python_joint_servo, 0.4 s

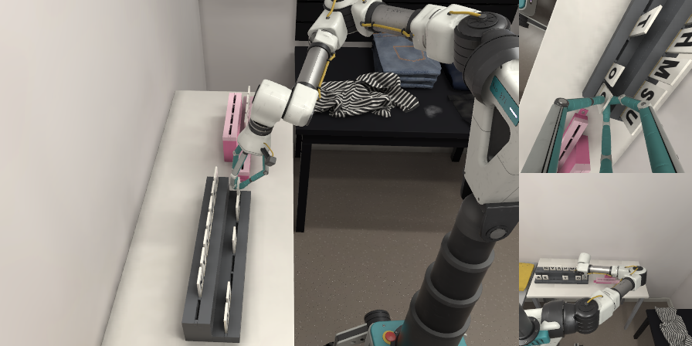R joints 76 58 -99 123 54 -72 78, 551 -239 81, 29 -3 -96, 95 -10 29, 0, tips 0 -7 198, 3 4 199, -4 4 199. Torso joints 459. Base. Camera 548 716 1031, -4 -72 -69, -100 6 0
arm.servo_j([1.320, 1.010, -1.726, 2.138, 0.951, -1.264, 1.363])
arm.gripper.move(0.000)
arm.move_thumb(0.000, -0.007, 0.198)
arm.move_index(0.003, 0.004, 0.199)
arm.move_middle(-0.004, 0.004, 0.199)
torso.move(0.459)
base.move(0.000, 0.000, 0.000)

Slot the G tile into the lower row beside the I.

arm.servo_j([1.400, 1.119, -1.701, 2.191, 1.049, -1.286, 1.273])
arm.gripper.move(0.056)
arm.move_thumb(0.000, 0.025, 0.183)
arm.move_index(-0.034, -0.020, 0.175)
arm.move_middle(0.033, -0.019, 0.175)
torso.move(0.460)
